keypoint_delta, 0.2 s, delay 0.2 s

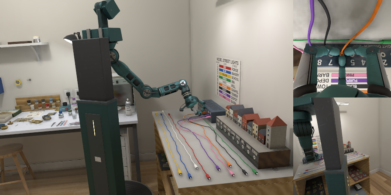R 357 532 1628, 63 78 6, 30 -31 90, 14, tips 0 -16 136, 14 8 136, -12 7 136. Base. Camera 572, -2 24 97, 100 7 0

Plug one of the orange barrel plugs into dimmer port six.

R493476502497506498500495528t500489501i507504500m491506501 B500500500
